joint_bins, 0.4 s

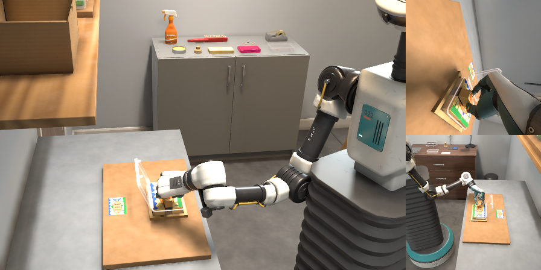R joints 17 1 90 -48 -80 5, 474 -381 78, -25 -63 -73, 92 -38 2, 10, tips 15 29 124, 15 64 125, 6 44 67, -10 41 59, -22 40 54. Torso joints 395. Base. Camera 1057 676 952, -49 -73 -48, -84 54 4

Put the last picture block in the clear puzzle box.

125 128 122 127 133 134 0 129 127 128 128 129 128 128 128 128 128 128 128 128 128 128 128 128 128 128
